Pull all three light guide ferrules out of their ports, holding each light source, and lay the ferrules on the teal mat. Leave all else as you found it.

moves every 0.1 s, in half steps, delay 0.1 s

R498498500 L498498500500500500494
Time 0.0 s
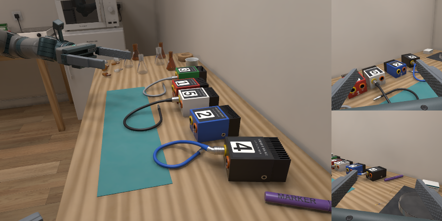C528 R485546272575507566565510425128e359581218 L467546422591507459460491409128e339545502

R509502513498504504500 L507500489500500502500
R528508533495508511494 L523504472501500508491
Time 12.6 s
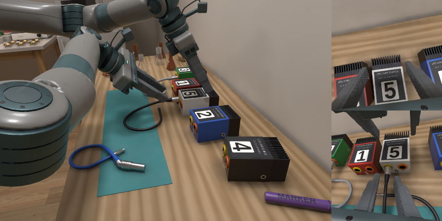C528 R502575417567566532511534407031e457536311 L531570417543590505512500401083e430523456

R533528513500500500500 L508544499
R525524510 L506538499
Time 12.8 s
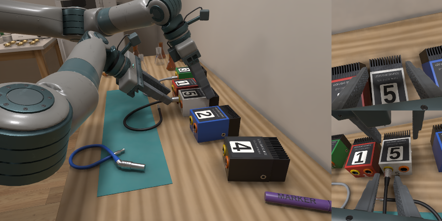C528 R506579418567566532511534407031e456537312 L532576417543590505512500401083e430525455

R515514507 L504524498
R506506501
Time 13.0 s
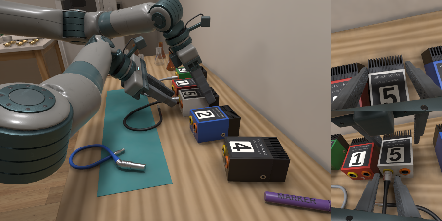C528 R508581419567567532511534407031e456537313 L533579417543590505512500401083e429527455

hold
R498498498500500500469 L498498498500500500460
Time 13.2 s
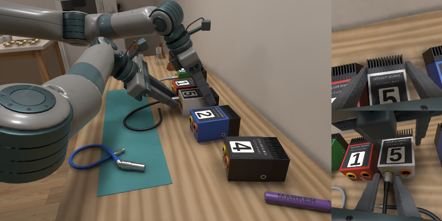C528 R508581419567567532511534407031e456537313 L533579417543590505512500401083e429527454

R498496498 L498498498500500500460
L498498498500500500460
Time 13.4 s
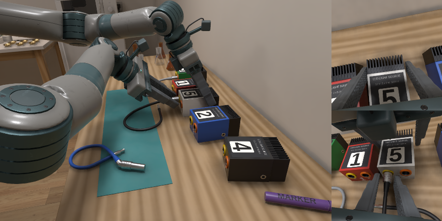C528 R508581419567567532511534407017e456537313 L533579417543590505512500401074e429527455

L498498496500500500490
R498496498 L498498496500500500490
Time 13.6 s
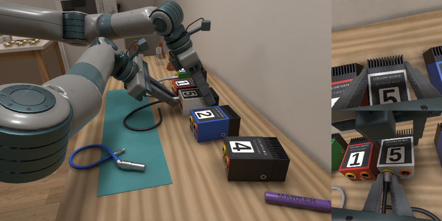C528 R508581419567567532510534406017e456537313 L533579417543590505511500401075e429527455

L498498496500500500490
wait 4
R488496497e502494498
R476496496e506488495
R459496496e509478493
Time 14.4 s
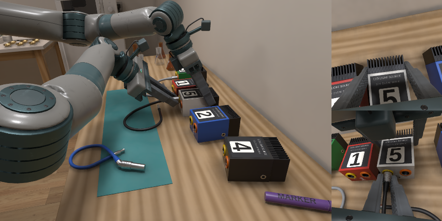C528 R507581419568567532510534406017e456536313 L533579417543590505512500401075e429527455

R447496495e507484493
R439496494
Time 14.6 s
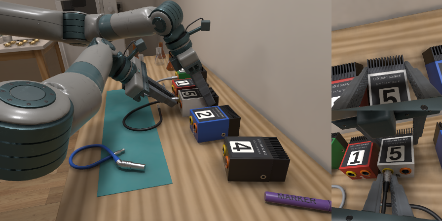C528 R505581419568566531510534406017e457535313 L533579417543590505512500401075e429527455

R441496494
R459496496
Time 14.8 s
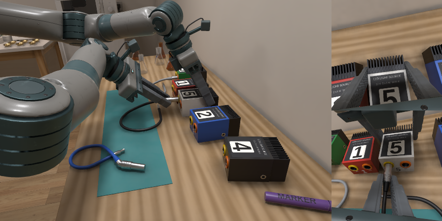C528 R500581418568567532510534407017e457535312 L533579417543590505511500401075e429527454

hold
R492498497
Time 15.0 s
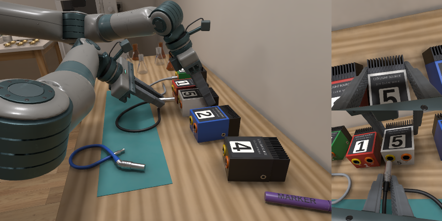C528 R496581418567567532511534407017e457535312 L533579417543590505512500401075e429527454

hold
hold
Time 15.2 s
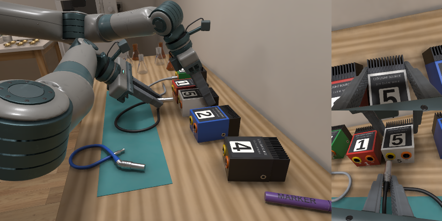C528 R496581418567567532511534407017e457535312 L533579417543590505512500401075e429527454

R500498498
R494486497498496498500 L500498500500500500510
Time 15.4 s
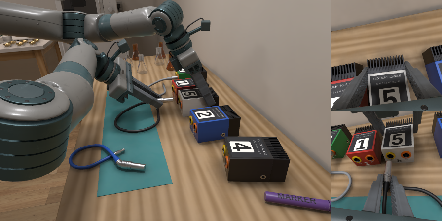C528 R496581418567567532511534407017e457535312 L533579417543590505512500401075e429527454

R485464493494486499500
R475438490490476499500 L498496500
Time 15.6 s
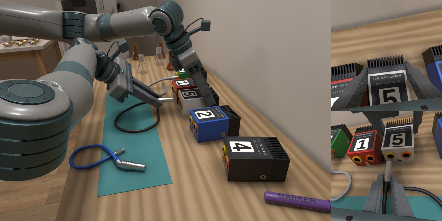C528 R495579418567567533513533406017e457534311 L533579417543590505512500401085e429527454

R467416487486466499500 L498490496
R460404486484460500500e530420461 L496478496
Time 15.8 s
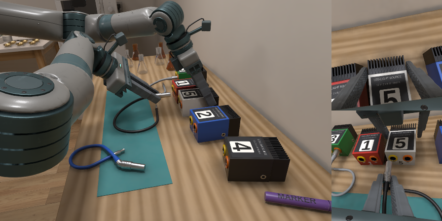C528 R492571417563568537525528407017e460529309 L533579417543590505512500401085e429527455

R456404484482458500500e528414461 L498460498
R454416483482458500500e522420464 L498444498
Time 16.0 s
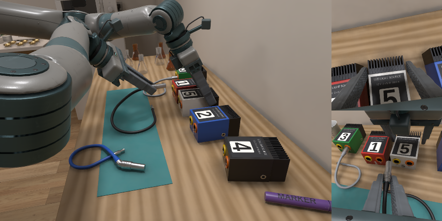C528 R489563415558570541536523410017e462522305 L533575417543590505512500401085e430526455

R452432483482458498500e517432466 L498432498
R450448481482458498500e513444467 L498434498
